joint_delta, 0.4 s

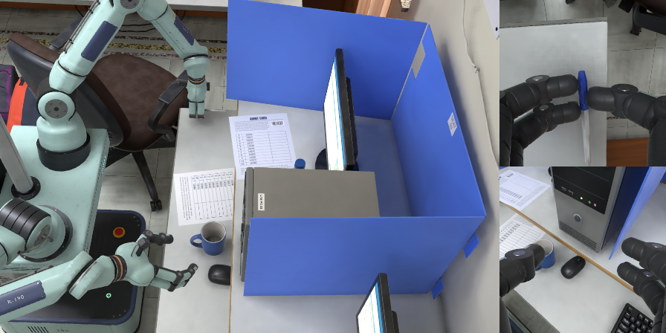R joints -64 -48 -55 129 150 -46 -95, 487 -329 372, 68 47 -57, 57 -82 0, 83, tips 0 -54 177, 15 52 178, -15 52 178. L joints 13 30 -15 115 -34 33 -103, 480 444 26, 0 2 -100, 0 100 2, 5, tips 0 15 158, 15 -13 160, -15 -13 160. Torso joints 355. Camera 621 -985 1725, 3 57 -82, 100 2 5

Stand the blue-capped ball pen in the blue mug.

Rt500501500i500500500m500501500 L468440497536490545510497t500498499i500502499m500502499
